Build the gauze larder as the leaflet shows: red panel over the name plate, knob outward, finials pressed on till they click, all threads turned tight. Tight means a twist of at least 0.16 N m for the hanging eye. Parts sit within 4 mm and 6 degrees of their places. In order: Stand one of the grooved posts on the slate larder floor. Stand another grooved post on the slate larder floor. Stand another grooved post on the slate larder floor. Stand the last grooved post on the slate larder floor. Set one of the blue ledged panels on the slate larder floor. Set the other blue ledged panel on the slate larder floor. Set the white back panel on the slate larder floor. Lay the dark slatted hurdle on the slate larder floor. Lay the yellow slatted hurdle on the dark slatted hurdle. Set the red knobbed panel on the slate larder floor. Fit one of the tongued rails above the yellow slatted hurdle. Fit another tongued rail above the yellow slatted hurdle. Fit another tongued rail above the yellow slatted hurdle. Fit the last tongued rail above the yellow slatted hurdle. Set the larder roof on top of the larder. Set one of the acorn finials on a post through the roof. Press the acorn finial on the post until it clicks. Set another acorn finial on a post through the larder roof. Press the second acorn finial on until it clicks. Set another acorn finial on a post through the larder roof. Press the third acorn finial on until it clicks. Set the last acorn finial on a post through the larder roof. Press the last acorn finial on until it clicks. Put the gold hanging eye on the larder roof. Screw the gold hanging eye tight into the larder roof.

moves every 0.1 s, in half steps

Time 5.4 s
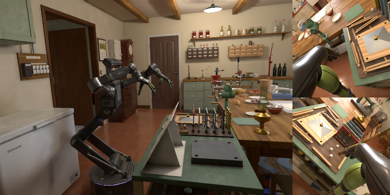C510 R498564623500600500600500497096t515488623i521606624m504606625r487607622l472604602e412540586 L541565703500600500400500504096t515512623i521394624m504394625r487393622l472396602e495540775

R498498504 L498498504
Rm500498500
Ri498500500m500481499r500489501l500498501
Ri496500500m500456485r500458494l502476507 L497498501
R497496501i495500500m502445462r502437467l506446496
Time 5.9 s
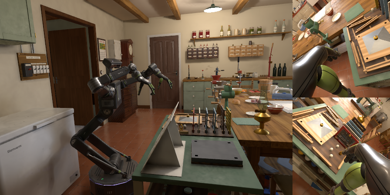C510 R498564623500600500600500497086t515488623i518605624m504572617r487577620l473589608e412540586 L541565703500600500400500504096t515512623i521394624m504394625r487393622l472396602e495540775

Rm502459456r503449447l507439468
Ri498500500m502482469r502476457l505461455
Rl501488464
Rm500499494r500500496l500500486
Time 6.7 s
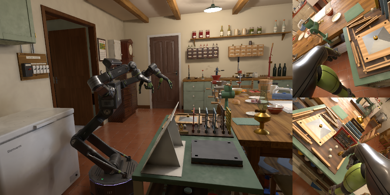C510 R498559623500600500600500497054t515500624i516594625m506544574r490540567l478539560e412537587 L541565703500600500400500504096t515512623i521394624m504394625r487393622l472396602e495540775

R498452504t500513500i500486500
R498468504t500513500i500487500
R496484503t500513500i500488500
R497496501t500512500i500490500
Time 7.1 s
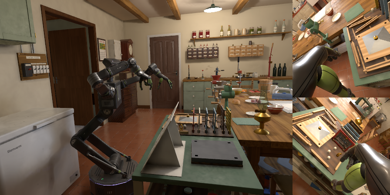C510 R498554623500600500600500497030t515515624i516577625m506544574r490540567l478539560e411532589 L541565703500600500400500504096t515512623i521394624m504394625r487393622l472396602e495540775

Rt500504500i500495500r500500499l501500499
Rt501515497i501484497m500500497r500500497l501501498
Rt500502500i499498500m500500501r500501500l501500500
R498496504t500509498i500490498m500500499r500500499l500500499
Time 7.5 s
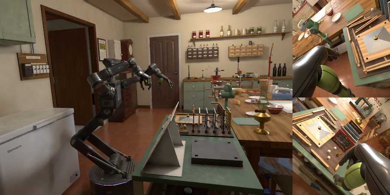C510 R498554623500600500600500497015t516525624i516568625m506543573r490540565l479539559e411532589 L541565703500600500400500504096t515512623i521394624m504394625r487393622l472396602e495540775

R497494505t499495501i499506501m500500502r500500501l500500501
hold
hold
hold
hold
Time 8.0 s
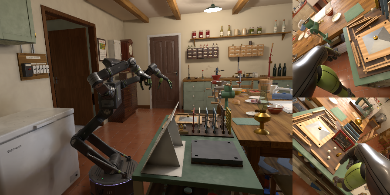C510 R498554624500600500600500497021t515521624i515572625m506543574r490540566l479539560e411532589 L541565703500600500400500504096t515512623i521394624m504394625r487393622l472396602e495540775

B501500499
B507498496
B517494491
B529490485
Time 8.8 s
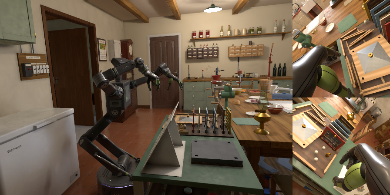C510 R514554605500600500599500487021t515521624i515572625m506543574r490540566l479539560e423532580 L564565680500600500401500513096t515512623i521394624m504394625r487393622l472396602e521540758

B557479470
B555481471
B550483474
B543485477
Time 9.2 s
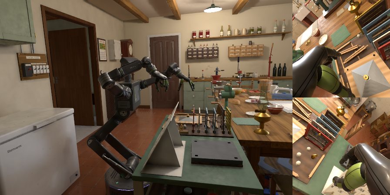C510 R526554589500600500598500480021t515521624i515572625m506543574r490540566l479539560e434532569 L581565660500600501402500521096t515512623i521394624m504394625r487393622l472396602e548540739

B533488482
B523492488
B512496494
hold
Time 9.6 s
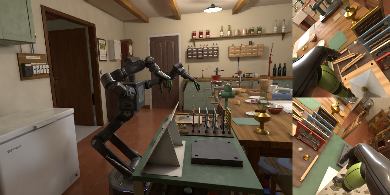C510 R531554580500600500597500476021t515521624i515572625m506543574r490540566l479539560e438532564 L589565649500600501403500525096t515512623i521394624m504394625r487393622l472396602e559540730

hold
hold
hold
R504502497
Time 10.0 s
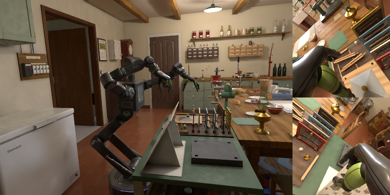C510 R530553581501600500597500476021t515521624i515572625m506543574r490540566l479539560e438532564 L588565650500600500403500524096t515512623i521394624m504394625r487393622l472396602e559540729

hold
hold
L497496505
hold
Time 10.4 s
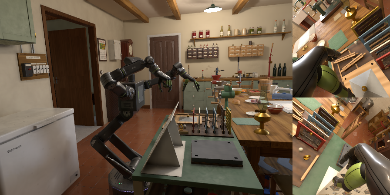C510 R530554580500600500597500476021t515521624i515572625m506543574r490540566l479539560e439532564 L589565649500600500403500524096t515512623i521394624m504394625r487393622l472396602e559540729

hold
R499488502
R499476502
R498468504
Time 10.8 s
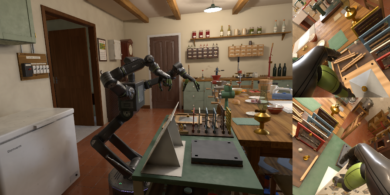C510 R531551580500600500597500476021t515521624i515572625m506543574r490540566l479539560e439530565 L589565649500600500403500524096t515512623i521394624m504394625r487393622l472396602e559540729

R498470504
R498480504
hold
hold
hold
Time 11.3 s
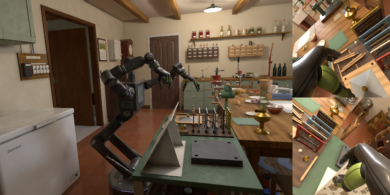C510 R530548580500600500597500476021t515521624i515572625m506543574r490540566l479539560e439528566 L589565649500600500403500524096t515512623i521394624m504394625r487393622l472396602e559540729

Lm500503500
Li498500500m500520498r500513502l500503502
Li496500500m501547483r501546492l502524507
Li495500500m502556459r502561468l506556494
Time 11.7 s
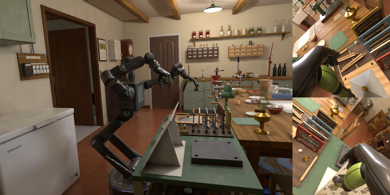C510 R530548580500600500597500476021t515521624i515572625m506543574r490540566l479539560e439528566 L589565649500600500403500524085t515512623i518395624m505430616r488426620l473411608e559540729

Lm502539454r502549450l507561465
Li498500500m501515467r501520456l504538454
Lr501504476l501509465
Ll500500488
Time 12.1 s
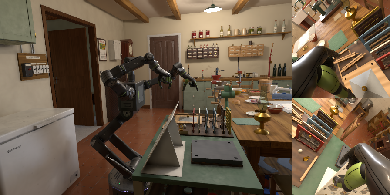C510 R530548580500600500597500476021t515521624i515572625m506543574r490540566l479539560e439528566 L589565649500600500403500524072t515512623i516395624m506456575r490460569l478462563e559540729

Lr501501497l501500498
Lr500500498l501500498e494482503
Ll500499497e486458509
Le478444511
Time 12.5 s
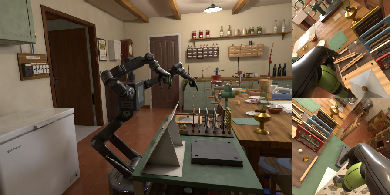C510 R531548580500600500597500476021t515521624i515572625m506543574r490540566l479539560e439528566 L589565649500600501403500524072t515512623i515394624m506456575r490460566l478461560e557536730

Le473440508
Le470442505
Ll501500500e468442501
Le465446497
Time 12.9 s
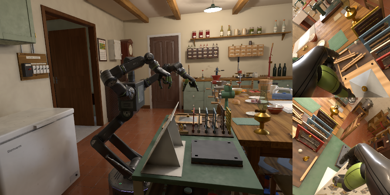C510 R530548580500600500597500476021t515521624i515572625m506543574r490540566l479539560e439528566 L589565649500600501403500524072t515512623i515394624m506456575r490460566l479461560e551523732

Le463448494
L497498501e461450488
L489496492491502509500t500491502i500509502e472464494
L465498468469504529500t500488501i500511501e500498509
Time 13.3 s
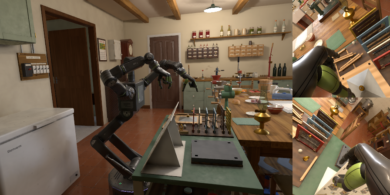C510 R530548580500600500597500476021t515521624i515572625m506543574r490540566l479539560e439528566 L588565648497600498403498525069t515510624i515397625m506456575r490460566l479461560e544513731

L448494450451504546500t500488501i500513501
L439484445446502555500t500489500i500511500
L438464447443498560500t500489500i500513500
L439446449442494562500t500489500i500512500
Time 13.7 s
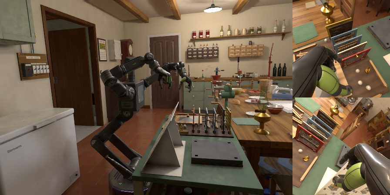C510 R531548581500600500597500476021t515521624i515572625m506543574r490540566l479539560e439528566 L572560634457580458411469532042t515493625i516416625m506456575r490460566l479461560e550521736

L446430458443490565500t500489500i500512500
L453416466446488568500t500490500i500506500
L467404473446486571500t500491500i500505500e523542521
L482394483447484574500t500501500i500503500e519538519
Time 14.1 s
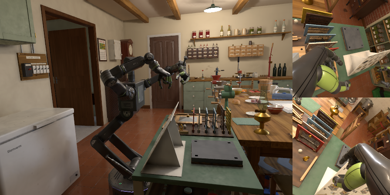C510 R530548580500600500597500476021t515521624i515572625m506543574r490540566l479539560e439528566 L563540625435529430429443542026t515481625i516425626m506456574r490460566l479461560e556530741

L495386493448484577500t501491498i501515497m501500498r500500498l500500498e517540518
L512384504450482578500t500499500i500502500m501500500r500500499l500500499
L527382512452482578500t501487498i501510498m500500498r500500498l500500499
L544386523455482580500t499501500i499494501m500500501r500500501l500500501
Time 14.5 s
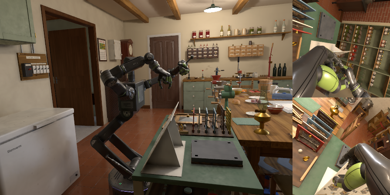C510 R530548580500600500597500476021t515521624i515572625m506543574r490540566l479539560e439528566 L567513625446467423461429558014t516475624i516434624m506456573r490460565l479461559e559538745

L560394532456480583500
L575402542457480586500t499505501
L586414548456476574500
L595428548458462546500
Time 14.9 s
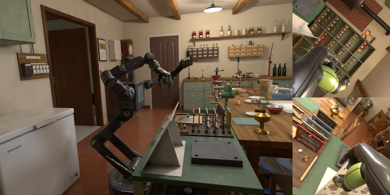C510 R531548580500600500597500476021t515521624i515572625m506543574r490540566l479539560e439528566 L583493632485428433488434574022t515479624i515428625m507456574r490460566l478461560e560542748

L597440547461448522500
L597446556461442513500
L591454567462442512500e494488506
L584462581464442513500e496488503
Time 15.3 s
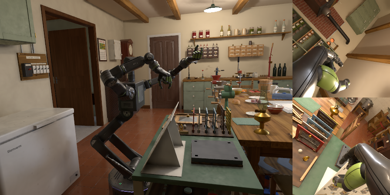C510 R530548580500600500597500476021t515521624i515572625m506543574r490540566l479539560e439528566 L607480646521411461462455581022t515479624i515428625m507456574r490460566l478461560e559540749

L584478590465450524500
L587508592458470550500
L589536588451490571500
L586558586448498581500
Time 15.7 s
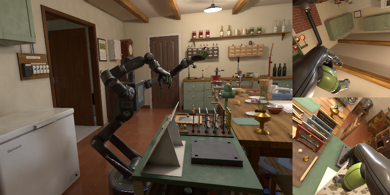C510 R531548580500600500597500476021t515521624i515572625m506543574r490540566l479539560e439528566 L628485666561421495463465586022t515479624i515428625m507456574r490460566l478461560e559540752

L576572583446498580500
L563586577446496580500
L549594569449494579500
L534600563451492580500
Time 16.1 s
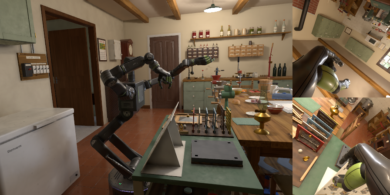C510 R531548580500600500597500476021t515521624i515572625m506543574r490540566l479539560e439528566 L643506683594472519476482595022t515479624i515428625m507456574r490460566l478461560e559542756

L517604557452490581500
L502606548453490579500e500514518
L485606542456488579500e500514518
L468602535458488580500e498512517
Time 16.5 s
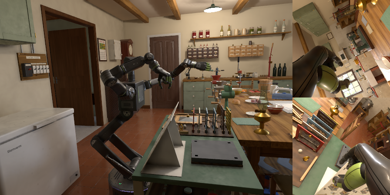C510 R530548580500600500597500476021t515521624i515572625m506543574r490540566l479539560e439528566 L642532692590536525473500596022t515479624i515428625m507456574r490460566l478461560e559546761

L454596528460488580500e499516515
L440584523462488580500
L427574518467488580500
L415562516469488581500
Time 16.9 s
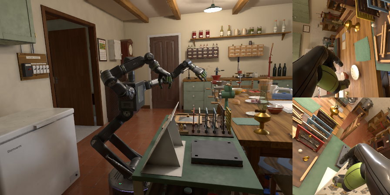C510 R531548580500600500597500476021t515521624i515572625m506543574r490540566l479539560e439528566 L627552696551585515462506592022t515479624i515428625m507456574r490460566l478461560e558550764

L406548511471490580500
L397532511476492580500
L411518509480496567500
L449506507489498537500
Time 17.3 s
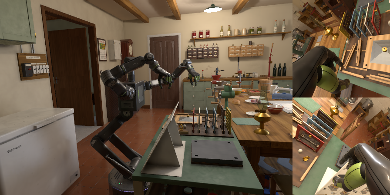C510 R531548581500600500597500476021t515521624i515572625m506543574r490540566l479539560e439528566 L606559698502600500456501590022t515479624i515428625m507456574r490460566l478461560e558554767

hold
hold
hold
L499498502500500500500
hold
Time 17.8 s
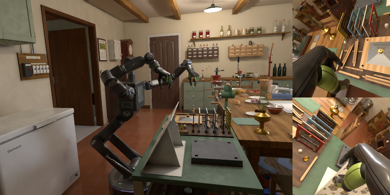C510 R531548580500600500597500476021t515521624i515572625m506543574r490540566l479539560e439528566 L606559698500600500456500590022t515479624i515428625m507456574r490460566l478461560e558554767

L498496504
hold
hold
hold
L499524502500510500500
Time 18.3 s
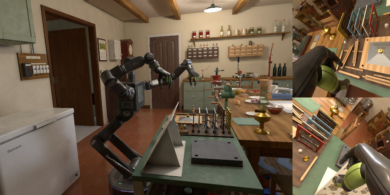C510 R531548580500600500597500476021t515521624i515572625m506543574r490540566l479539560e439528566 L606559698500600500456500590022t515479624i515428625m507456574r490460566l478461560e558554767

L500554500500520500500e498530512
L503584499500528500500e501542512
L503600499500534500500
L503612499499538502500
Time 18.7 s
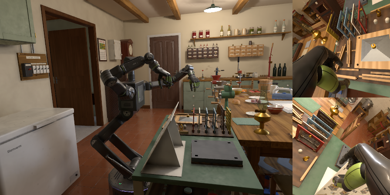C510 R530548581500600500597500476021t515521624i515572625m506543574r490540566l479539560e439528566 L606575697500600501474499597022t515479624i515428625m507456574r490460566l478461560e558563769

L503616499499540502500
L504618497498540499500
L504618497498540499500
L504608497500538500500
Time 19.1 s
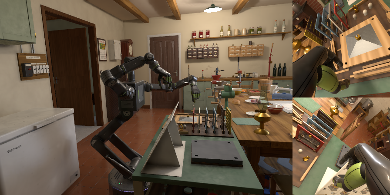C510 R531548581500600500597500476021t515521624i515572625m506543574r490540566l479539560e439528566 L608601697500600500504500600022t515479624i515428625m507456574r490460566l478461560e558576767

L501596498500534500500e503534477
L500574500500526500500
L500550500501518498500
L500524500499510497500
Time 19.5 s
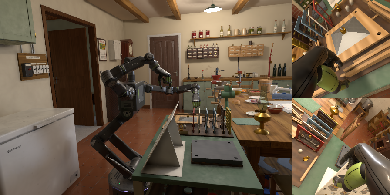C510 R531548580500600500597500476021t515521624i515572625m506543574r490540566l479539560e439528566 L608616696499600500522500598022t515479624i515428625m507456574r490460566l478461560e559582762

L499508502500504500500
hold
hold
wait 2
L499496502
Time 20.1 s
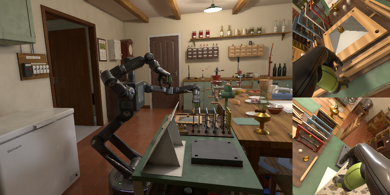C510 R531548580500600500597500476021t515521624i515572625m506543574r490540566l479539560e439528566 L608619696500600501525500597022t515479624i515428625m507456574r490460566l478461560e559582762

hold
hold
hold
L500518491498500499500
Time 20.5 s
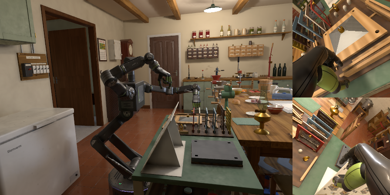C510 R531548580500600500597500476021t515521624i515572625m506543574r490540566l479539560e439528566 L608619696500600500525500597022t515479624i515428625m507456574r490460566l478461560e559582762

L501540485
L501548489498500499500
L502540496
L500522500
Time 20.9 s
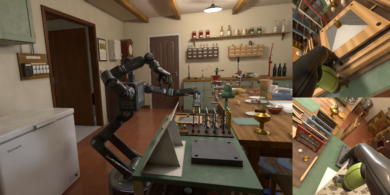C510 R531548580500600500597500476021t515521624i515572625m506543574r490540566l479539560e439528566 L609628693500600499525501597022t515479624i515428625m507456574r490460566l478461560e558586760

L497506501
hold
hold
Lt500494500i500504500
hold
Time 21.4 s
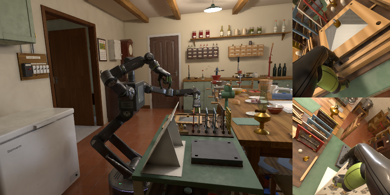C510 R530548580500600500597500476021t515521624i515572625m506543574r490540566l479539560e439528566 L609629693500600499525501597022t515479624i515428625m507456574r490460566l478461560e558587760

Lt500494500i500504500
Lt500495500i500504500
Lt500496500i500504500
Lt500496500i500504500
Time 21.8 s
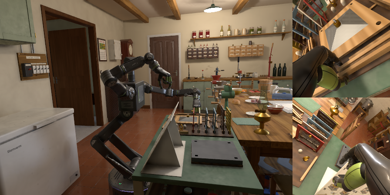C510 R531548580500600500597500476021t515521624i515572625m506543574r490540566l479539560e439528566 L609629693500600499525501597011t515471624i515433625m507456574r490460566l478461560e558587760

Lt500496500i500504500
Lt500498499i500502499
Lt500496499i500504499m500500498r500500498l501500498
Lm500500497r500500497
Lt500495499i500505499m500500497l501500497
Lm500500497r500500497
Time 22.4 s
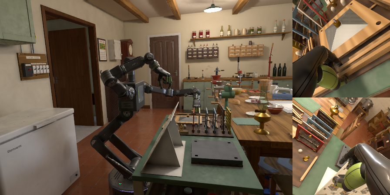C510 R531548580500600500597500476021t515521624i515572625m506543574r490540566l479539560e439528566 L609629693500600499525501597009t515469624i515435625m507456571r490460563l479461557e558587760

Lm500500497r500499498l500499498
L499494502
L494468503
L486440504
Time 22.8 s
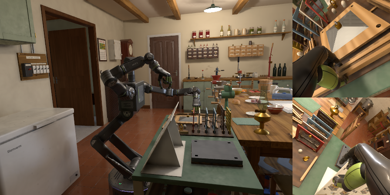C510 R531548580500600500597500476021t515521624i515572625m506543574r490540566l479539560e439528566 L608624693500600499525501597009t515469624i515435625m507456569r490459562l479460556e558586760

L481416506
L475408509e502462522
L465406511e502458526
L454410514
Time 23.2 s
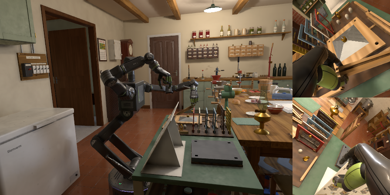C510 R530548580500600500597500476021t515521624i515572625m506543574r490540566l479539560e439528566 L602606695501600499525500597009t515469624i515435625m507456569r490459562l479460556e558579765

L444418516
L437422516
L432428518502500501500
L428430521
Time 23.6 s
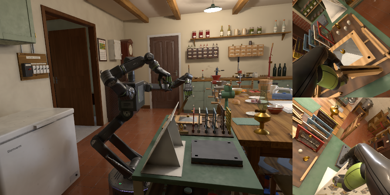C510 R531548581500600500597500476021t515521624i515572625m506543574r490540566l479539560e439528566 L588590699501600500525500597009t515469624i515435625m507456569r490459562l479460556e556574773

L428432521
L432428518
L447412515e495460513
Re498498499 L465394511e506444494
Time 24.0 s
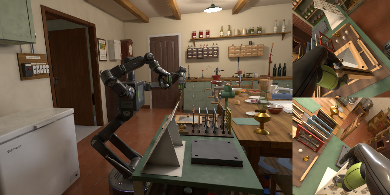C510 R530547581500600500597500476021t515521624i515572625m506543574r490540566l479539560e439528566 L576572702501600500525500597009t515469624i515435625m507456569r490459562l479460556e554568778

L485380503e512432473
L496372500e516426457
L497366501e513418450
L499366502e497400460
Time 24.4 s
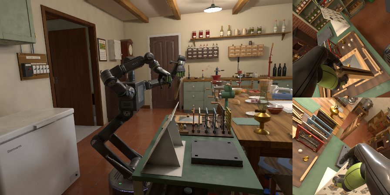C510 R531548580500600500597500476021t515521624i515572625m506543574r490540566l479539560e439528566 L574545702500600500525500597009t515469624i515435625m507456569r490459562l479460556e557552771

L499370502e483388464
L497366501e472384458
L497372501e466390448
L499388502e463402442
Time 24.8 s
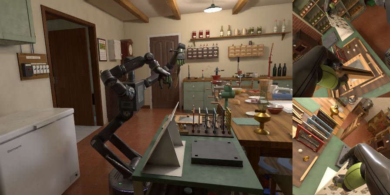C510 R530548581500600500597500476021t515521624i515572625m506543574r490540566l479539560e439528566 L574518702500600500525500597009t515469624i515435625m507456569r490459562l479460556e551528761

L499410502e456412450
L499436502e452424463
L500464504498500499500e465456481
hold
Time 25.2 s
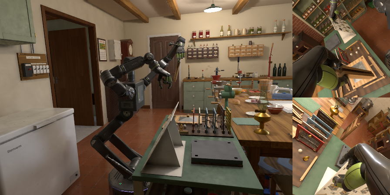C510 R530548580500600500597500476021t515521624i515572625m506543574r490540566l479539560e439528566 L574506702500600500525500597009t515469624i515435625m507456569r490459562l479460556e543513753

hold
hold
hold
hold
hold
